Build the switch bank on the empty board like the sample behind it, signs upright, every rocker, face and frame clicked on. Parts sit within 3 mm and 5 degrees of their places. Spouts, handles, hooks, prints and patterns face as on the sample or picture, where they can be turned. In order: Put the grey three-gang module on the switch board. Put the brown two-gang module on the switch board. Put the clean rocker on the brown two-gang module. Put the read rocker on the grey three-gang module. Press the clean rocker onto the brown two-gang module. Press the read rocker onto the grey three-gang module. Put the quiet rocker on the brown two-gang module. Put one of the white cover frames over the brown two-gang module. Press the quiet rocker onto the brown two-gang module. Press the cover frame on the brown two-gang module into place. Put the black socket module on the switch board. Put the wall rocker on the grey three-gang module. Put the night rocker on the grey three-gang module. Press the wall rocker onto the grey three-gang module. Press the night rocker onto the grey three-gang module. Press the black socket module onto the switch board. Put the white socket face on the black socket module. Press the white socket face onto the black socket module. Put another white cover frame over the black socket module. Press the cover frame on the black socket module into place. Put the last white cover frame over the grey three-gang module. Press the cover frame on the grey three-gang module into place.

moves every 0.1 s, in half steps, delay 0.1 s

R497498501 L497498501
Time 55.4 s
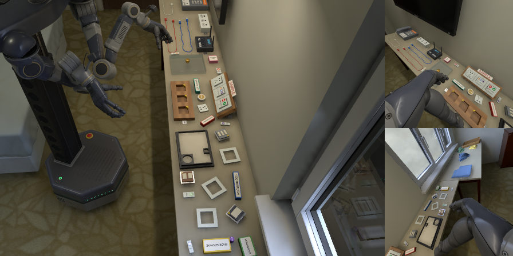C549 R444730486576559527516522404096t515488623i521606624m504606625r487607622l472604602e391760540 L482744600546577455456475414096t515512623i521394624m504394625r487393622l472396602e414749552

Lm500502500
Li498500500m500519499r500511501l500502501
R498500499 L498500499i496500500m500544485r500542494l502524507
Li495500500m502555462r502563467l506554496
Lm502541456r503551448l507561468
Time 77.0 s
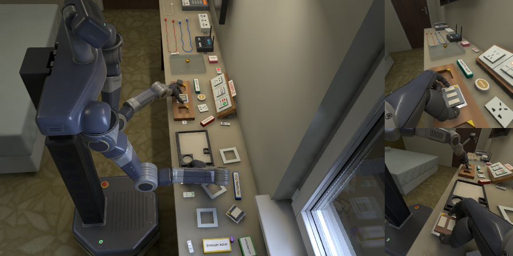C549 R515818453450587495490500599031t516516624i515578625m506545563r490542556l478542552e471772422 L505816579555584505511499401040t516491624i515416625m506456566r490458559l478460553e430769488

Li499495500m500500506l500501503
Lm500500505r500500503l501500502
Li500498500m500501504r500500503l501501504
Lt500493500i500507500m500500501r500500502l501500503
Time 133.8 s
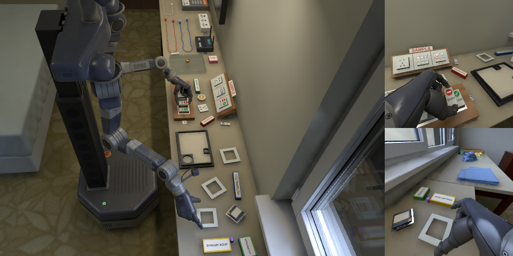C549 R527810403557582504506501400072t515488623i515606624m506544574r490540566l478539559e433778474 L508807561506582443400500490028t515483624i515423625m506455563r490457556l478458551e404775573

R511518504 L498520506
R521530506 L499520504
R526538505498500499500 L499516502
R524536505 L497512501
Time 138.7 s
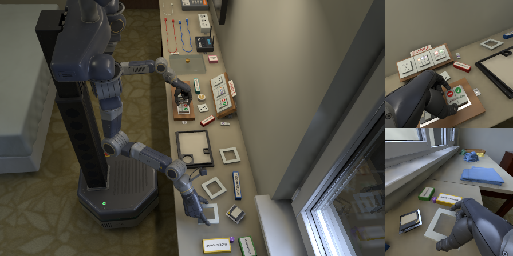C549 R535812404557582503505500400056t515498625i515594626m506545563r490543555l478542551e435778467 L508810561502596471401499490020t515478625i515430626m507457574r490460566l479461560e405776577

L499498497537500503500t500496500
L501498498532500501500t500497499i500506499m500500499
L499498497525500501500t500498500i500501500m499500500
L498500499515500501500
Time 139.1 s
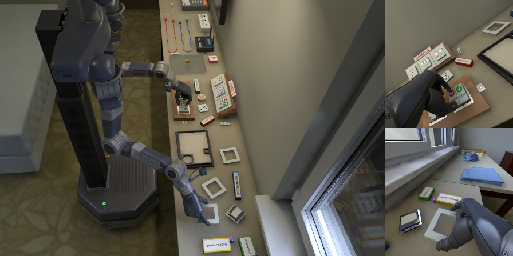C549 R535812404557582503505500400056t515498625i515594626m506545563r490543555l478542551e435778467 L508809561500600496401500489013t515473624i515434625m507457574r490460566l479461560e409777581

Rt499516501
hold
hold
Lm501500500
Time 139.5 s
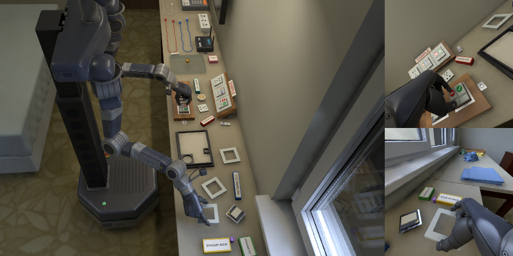C549 R535812404557582503505500400056t514498625i515594626m506545563r490543555l478542551e435778468 L508810561500600500401500489013t515474625i516433626m506457574r490460566l479461560e410778582

hold
L497504501
L497508501
L497514501
L497518501
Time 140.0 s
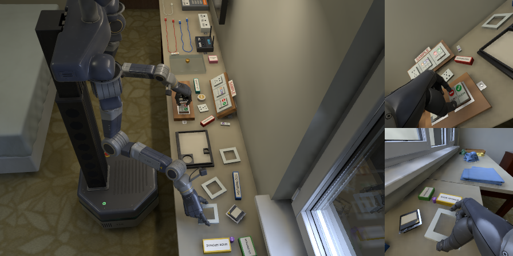C549 R535812404557582503505500400056t514498625i515594626m506545563r490543555l478542551e435778468 L508810561500600500401500489014t515474625i516433625m507457574r490460566l479461560e409777582

Rt501516502 L497526503i499499500
L497534503
L497538503i499499500
L497540503t500499500
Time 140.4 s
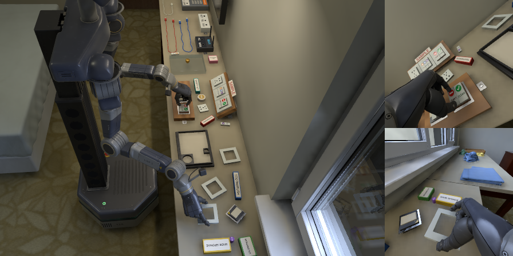C549 R534812404557582503505500400056t514498625i515593626m506545563r490543555l478542551e435778467 L508811561501600500401501490014t515474624i515433625m507457574r490460566l479461560e409777582

L497542503
Li500498500
Rt502517501 Li500499500
Lt501494499i501506499m500500499r500500499l500499499
R502498505 L497540503t501491498i501509498m500500498r500500498l500500498
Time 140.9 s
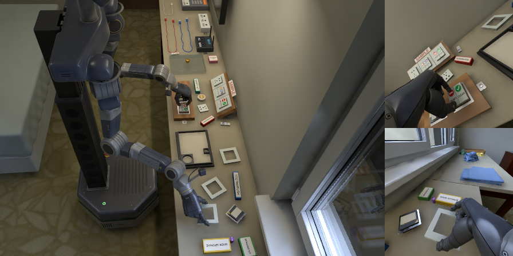C549 R534812404557582503505500400056t515498625i515593626m506545563r490543555l478542551e435778467 L508811561501600500401501490014t515475624i515433625m507457574r490460566l479461560e409778582

R501492515500496500500 L497536503t501493499i501506499l500500499
R499486532500490500500 L495528502t500498500i500499500m499500500r500500501
R493476559500482500500 L494514504t500503501i500494501m499500502l500500501
R489470575500476500500 L496500505499500502500t500504501i500493501
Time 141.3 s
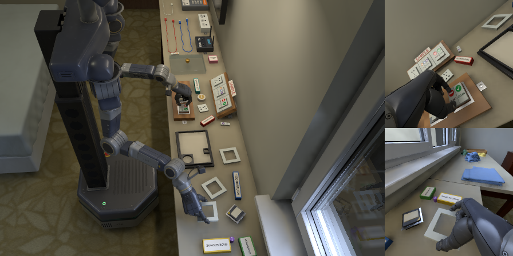C549 R534810409557582506510500401056t515498625i515593626m506545563r490543555l478542551e433779473 L508811561500600500401500489012t515473623i515435624m506457573r490460565l479461558e409778582

R491476552500484500500 L496498505t500506501i500492501m500500501
Li499492501
Lt500501500
Re505498508 Li499496501
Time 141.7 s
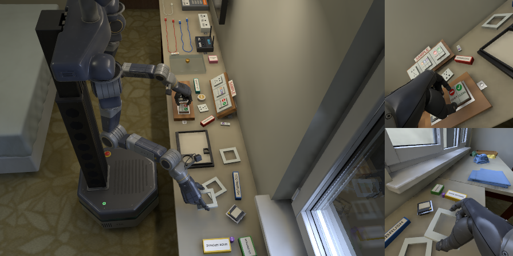C549 R532806418556582511519500402056t515498625i515593626m506545563r490543555l478542551e431779478 L508811561500600499401500489021t515478624i515428625m506457575r490460566l478461559e409778581

L500498500i500501500
Li500503500
hold
R497500503498498499500e503500510 L497498501t500504500i500498500
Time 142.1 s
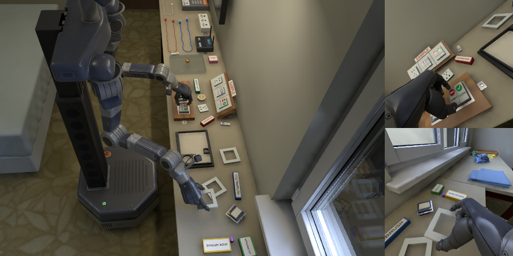C549 R532806418556582511519500402056t515498625i515593626m506545563r490543555l478542551e432779479 L508811561500600500401500489021t515478624i515427626m506457574r490460566l478461559e409777582

R490492537498488499500 L498484510496500499500t500512500i500489500
R484484582500476500500 L500466523490500498500i500488500
R479484601500470500500 L502462541481500499500t500509500
R480492608500466500500 L503466555475500499500
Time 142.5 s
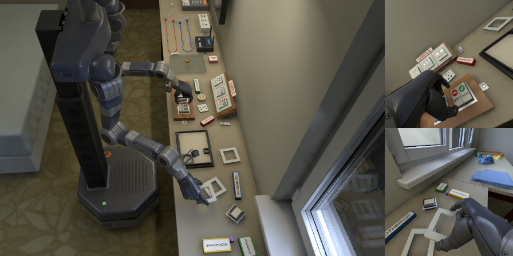C549 R530804429554582518531500405056t515498625i515593626m506545563r490543555l478542551e426778487 L508806564500600494401500490036t515488624i515417626m506457574r490460566l478461559e409777580

R480498608500466500500 L506470564469500497500
R480500608500466500500 L505474570465500495500
R480498608500466500500 L505476572465500495500
R481498606501466498500 L505476570465500495500
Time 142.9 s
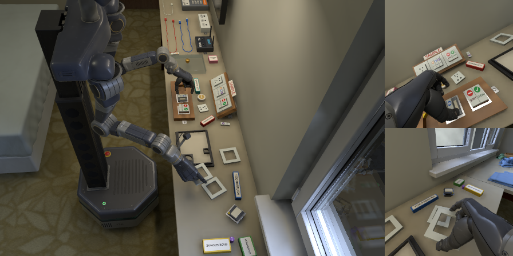C549 R526804454547583530554500416056t515498625i515593626m506545563r490543555l478542551e416775495 L510800578502596471401499489040t515491624i515416626m506457574r490460566l478461559e412778578

R481498606503466499500t499517501 L504478563469500497500
R480500608502466501500 L504480553474500496500
R480500608500466500500 L503486537482500497500
R481500606500466500500e468490488 L500490522488500498500
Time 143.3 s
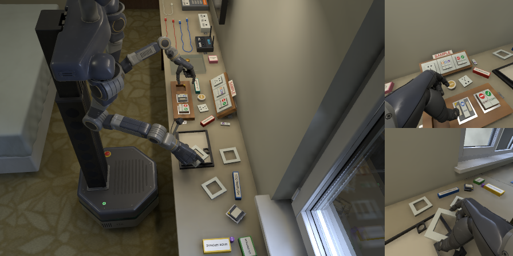C549 R522804478538583542574500433056t514498625i515593626m506545563r490543555l478542551e407771497 L511795590505587451401500490040t515491624i515416626m506457574r490460566l478461559e419779582

R481500606502466501500e472496472 L498494510494500500500
R481498606502466501500
R481498606500466500500t501517502
R481500606501466498500
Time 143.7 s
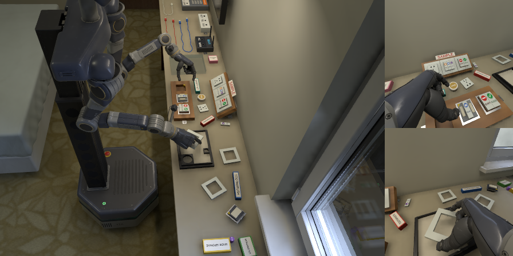C549 R518804502526583550589500454056t514498625i515593626m506545563r490543555l478542551e402771492 L511794592505585447401500490040t515491624i515416626m506457574r490460566l478461559e420779583

R480500608503466499500
R482500609500466500500
R484500605500468500500
R483502601502468501500
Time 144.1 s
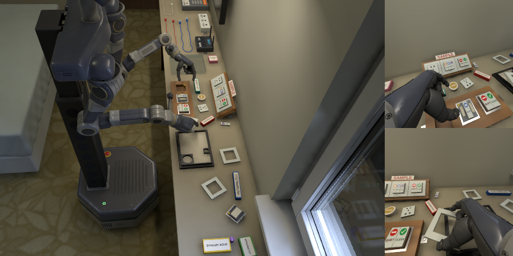C549 R513804527512583555598500478056t514498625i515593626m506545563r490543555l478542551e406773487 L511794592505585447401500490040t515491624i515416626m506457574r490460566l478461559e420779583

R482504592502470501500
R484508582500474500500
R487510574500478500500t502517501
R488510566502480501500
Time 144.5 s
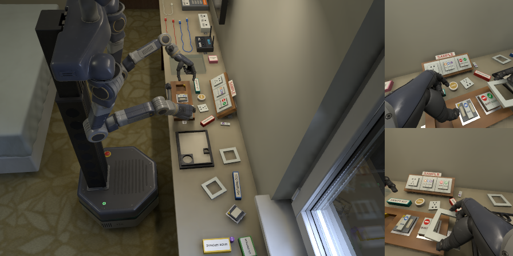C549 R510806547500583556600500499056t514498625i515593626m506545563r490543555l478542551e415776482 L511794592505585447401500490040t515491624i515416626m506457574r490460566l478461559e420779583

R490506550503484499500
R492504531501490498500
R496502516500494500500
hold
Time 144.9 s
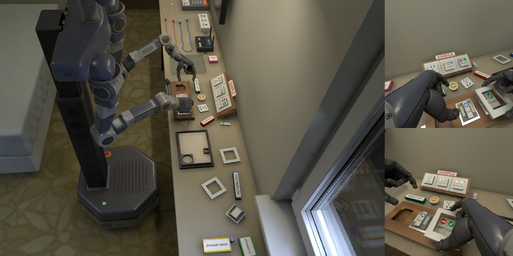C549 R508807557494583556600500510056t515498625i515593626m506545563r490543555l478542551e422778479 L511794592505585447401500490040t515491624i515416626m506457574r490460566l478461559e420779583

hold
hold
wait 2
L499500497
R499498497 L500500496
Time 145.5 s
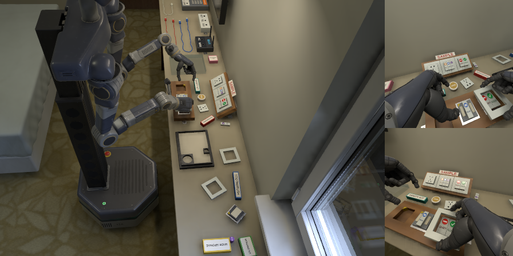C549 R508807557494582556599500511056t515498625i515593626m506545563r490543555l478542551e422778479 L511794592505585447401500490040t515491624i515416626m506457574r490460566l478461559e420779583

hold
hold
hold
hold
L498500499
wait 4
Rt499516501
hold
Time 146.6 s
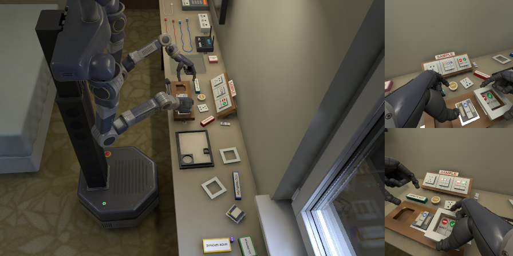C549 R508807557494582556599500510056t515498625i515593626m506545563r490543555l478542551e422778479 L512794592505585447401500490040t515491624i515416626m506457574r490460566l478461559e420779583

hold
R503504499
R507508498500502500500
R505508498t501517502
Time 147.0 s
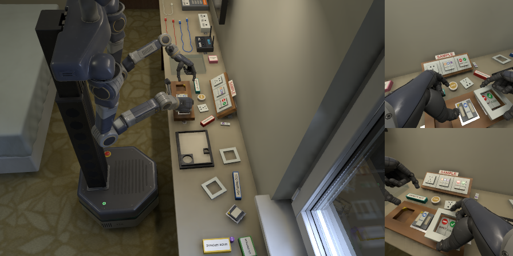C549 R509808557494582556599500510056t514498625i515593626m506545563r490543555l478542551e422778479 L511794592505585447401500490040t515491624i515416626m506457574r490460566l478461559e420779583

R501508498
R499510497
R498512499
R498514499
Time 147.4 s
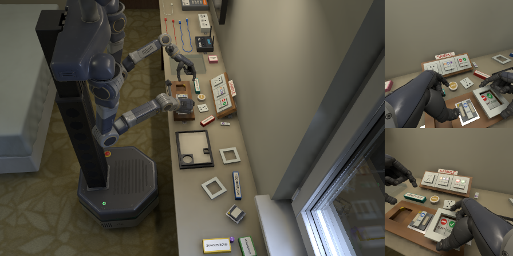C549 R509810556494582556600500510056t514498625i515593626m506545563r490543555l478542551e422778479 L512794592505585447401500490040t515491624i515416626m506457574r490460566l478461559e420779583

R498516499
R498514499
R498512499
R498512499
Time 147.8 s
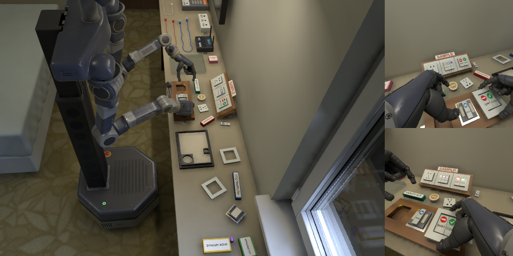C549 R509814556494582556600500510056t514498625i515593626m506545563r490543555l478542551e422778479 L512794592505585447401500490040t515491624i515416626m506457574r490460566l478461559e420779583

R498510499
hold
R499502497
hold
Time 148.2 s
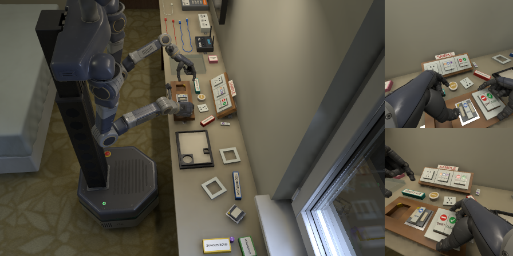C549 R509815556494582556600500510056t514498625i515593626m506545563r490543555l478542551e422778479 L512794592505585447401500490040t515491624i515416626m506457574r490460566l478461559e420779583

hold
Rt501513501i500487501
Rt500504501i500496501
Rt500499500i500501500
Rt500498500i500502500
Rt500498500i500503500
hold
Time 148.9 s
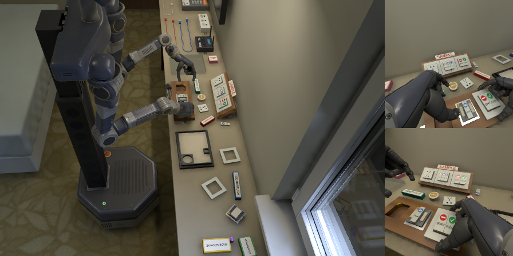C549 R509816556494582556600500510061t515495625i515596626m506545563r490543555l478542551e422778479 L512794592505585447401500490040t515491624i515416626m506457574r490460566l478461559e420779583

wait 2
R498498499
R498492499
R498486499
R498484499i500502500m500499504r500498504l500499503
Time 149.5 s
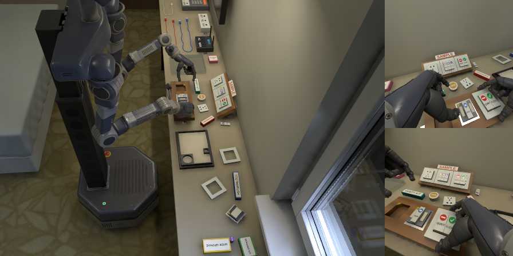C549 R509815556494582556600500510062t515494625i515598626m506545563r490543555l478542551e422778479 L512794592505585447401500490040t515491624i515416626m506457574r490460566l478461559e420779583

R498482499498500499500t500499500i500503500m500499507
R497486501490500498500m500498507r500498507l501498506
R497494503482500497500t500502500i500497500m500500508r500499508l501498507
R496496505473500498500t500510500i500491500r500499506
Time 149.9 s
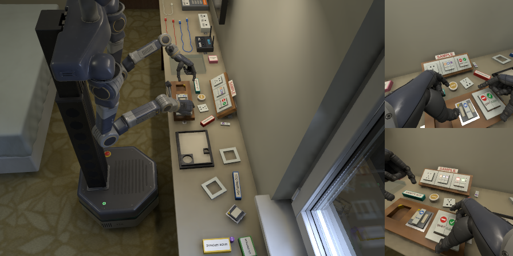C549 R509812556495585552600500510062t515494625i515599626m506543570r490541561l478540556e425778478 L511794592505585447401500490040t515491624i515416626m506457574r490460566l478461559e420779583

R498496506467500498500
R499496504463500497500t500509499
R497498503461500496500t500507499i500494499
R496498505461500496500t500502500i500498500m500500499l500500499
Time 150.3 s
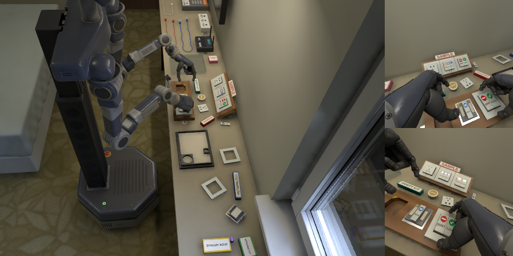C549 R509812557497596529600500509047t515505625i515590626m506544575r490540566l479539560e442778476 L512794592505585447401500490040t515491624i515416626m506457574r490460566l478461559e420779583

R497498507463498497500t500502500l500501500
R498498506469498497500t500503500i500499500
R497498503477500498500t500510500i500491500m500500498r500500498l501500499e553484518
Rt500501500i500498500m500500501r500500501l501500500
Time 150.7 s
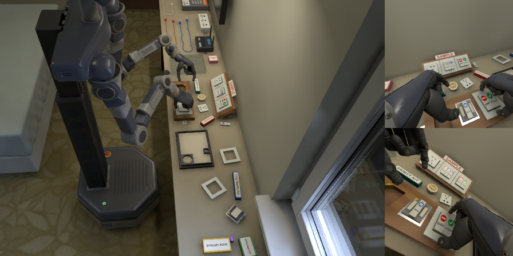C549 R509811557500600504600500509041t515509624i515586626m506544574r490540566l478539560e458775480 L512794592505585447401500490040t515491624i515416626m506457574r490460566l478461559e420779583

R498498499496500499500t500503500i500499500m500500501r500500501
Rt500496500i500502500r500500501
hold
R499500497
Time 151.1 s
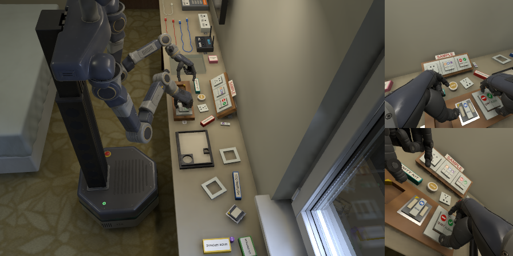C549 R509811557501600500600499509039t515510625i515584626m506544574r490540566l479539560e459774480 L511794592505585447401500490040t515491624i515416626m506457574r490460566l478461559e420779583

R499504497t500499500
R498508499
R498512499
R496518499
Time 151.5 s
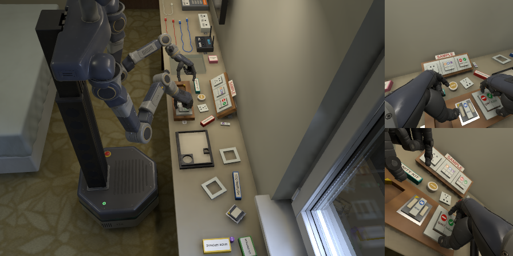C549 R509812557501600500600499509040t515509625i515583626m506544574r490540566l479539560e459774480 L511794592505585447401500490040t515491624i515416626m506457574r490460566l478461559e420779583

R496526499
R497534497499500504500i501502499
R497540497
R494540498t501503500
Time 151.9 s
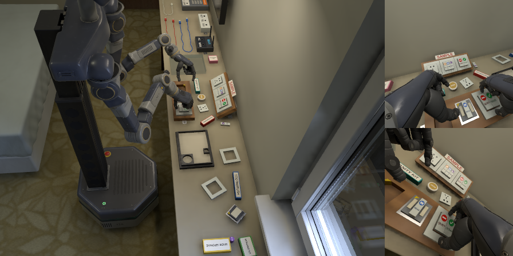C549 R510813557501600501600499509041t514507624i514582625m506544574r490540566l479539560e459774480 L511794592505585448401500490040t515491624i515416626m506457574r490460566l478461559e420778583

R494540498i501504500
Rt502504501i502504501 L502500501
Rt502505501i502505502
R493540497t502506501
R493540497t502503501i502510501
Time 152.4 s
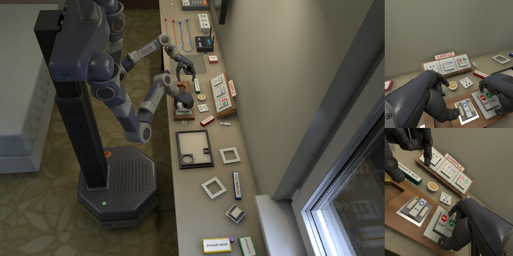C549 R510813557501600501600499509041t514507624i514582625m506544574r490540566l479539560e459774480 L511794592505585448401500490040t515491624i515416626m506457574r490460566l478461559e420779583

R494534498t502500501i502513500
R495524496t502499501i502514500
R498506495t502497501i502514500
R502486490i502514499
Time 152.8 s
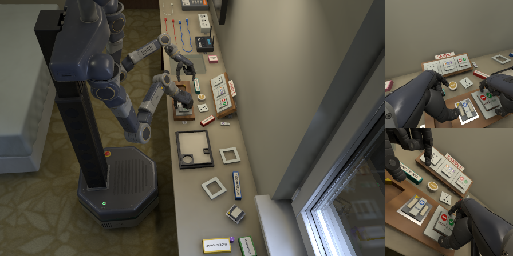C549 R509812557500600500600500509044t516507625i516590626m506544574r490540566l479539560e458775480 L511794592505585447401500490040t515491624i515416626m506457574r490460566l478461559e420779583

R512470473500504500500t500497500i501507499
R517460449500508500500t499503500i499495501r500500499
R525466424500512500500t499510499i498485501m500500497r500500497l500500498
R534476406500516500500t499497499i498497500m499500500r500501500l500499500e455510472
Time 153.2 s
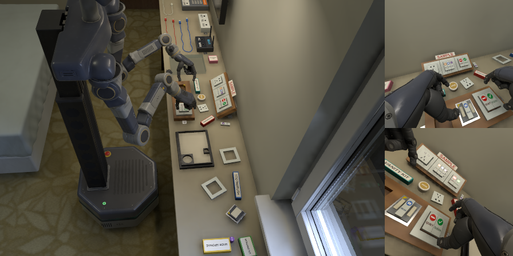C549 R513806546500600500600500504044t516509625i516591626m506544574r490540565l479539559e453776477 L511794592505585447401500490040t515491624i515416626m506457574r490460566l478461559e420779583

R538486399500516500500t500503500i500493500m500500499r500500499l500500499e448510478
R539492397500516500500t500494500i500503500m500500502r500500502l500500501e445510488
R539498397500516500500i500501500r500500501
R540500395498518499500r500500501
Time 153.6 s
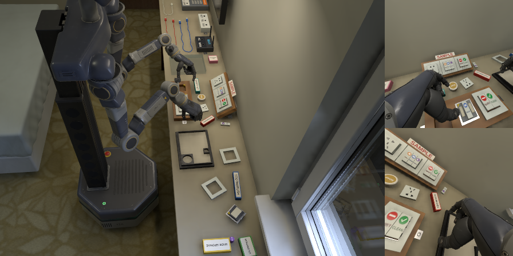C549 R522804524499600501600501491045t515506625i515589626m506544574r490540566l479539559e442778474 L512794592505585447401500490040t515491624i515416626m506457574r490460566l478461559e420779583

R540500395499518497500
R540500395501516498500
R540500395500516500500
R540498395498518499500
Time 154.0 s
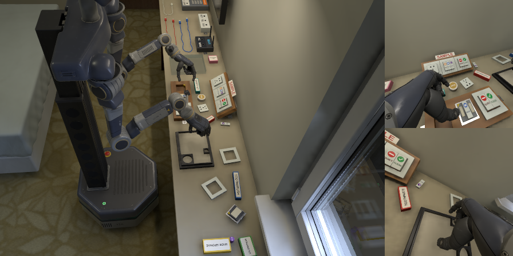C549 R531804501500600501598500479047t515505625i515590626m506544574r490540566l479539559e437779474 L511794592505585447401500490040t515491624i515416626m506457574r490460566l478461559e420779583

R541498398498518499500
R539500397500516500500
R540500395500516500500
R540500395498518499500e531492469
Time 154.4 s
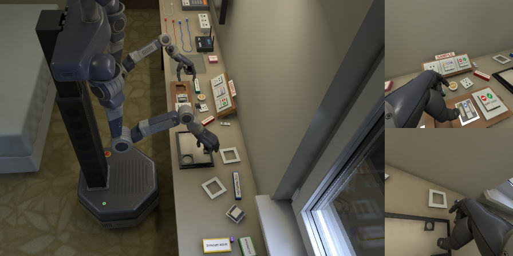C549 R540804478499600501594501466047t515505625i515590626m506544574r490540566l479539559e442778471 L511794592505585447401500490040t515491624i515416626m506457574r490460566l478461559e420779583

R539498397499518497500e533490463
R539498397501516498500
R539500397500516500500
R539500397500516500500
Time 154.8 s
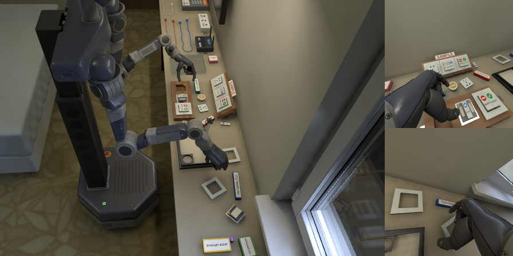C549 R549804454500600501589500454047t515505625i515590626m506544575r490540566l479539559e450775463 L511794592505585447401500490040t515491624i515416626m506457574r490460566l478461559e420779583

R539498397498516499500
R539498397498518499500
R536498400500516500500
R535498406501514498500
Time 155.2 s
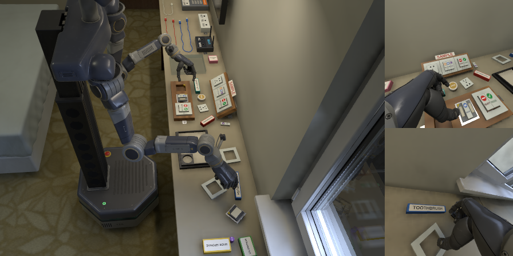C549 R557804432499600501583501444047t515505625i515590626m506544575r490540566l479539559e459770455 L512794592505585448401500490040t515491624i515416626m506457574r490460566l478461559e420779583

R532498416499514497500
R528498425498514499500e536466467
R524498432498512499500
R521498439498510499500
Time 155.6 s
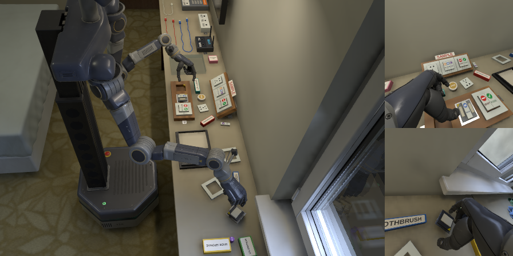C549 R564804414499600500577501436047t515505625i515590626m506544575r490540566l479539559e468763448 L512794592505585448401500490040t515491624i515416626m506457574r490460566l478461559e420779583

R516498459499506497500
R509496476499504497500
R502496490
hold
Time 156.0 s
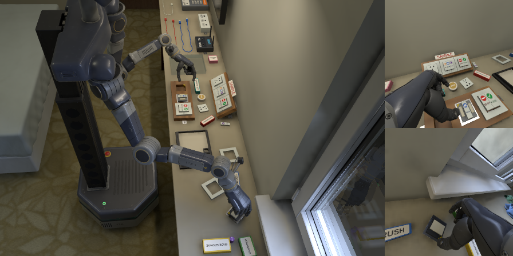C549 R567804408500600500574500433047t515505625i515590626m506544575r490540566l479539559e471759446 L512794592505585448401500490040t515491624i515416626m506457574r490460566l478461559e419779583

R497498501
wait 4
R497498503
hold
hold
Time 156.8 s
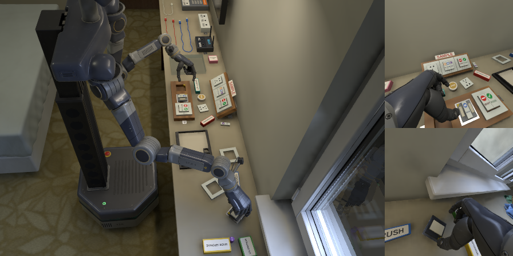C549 R567804408500600500574500433047t515505625i515590626m506544575r490540566l479539559e471760446 L512794592505585448401500490040t515491624i515416626m506457574r490460566l478461559e420779583

hold
R499510504t500503500i500497500
R499524504
R497538503499502502500t500503500i500497500
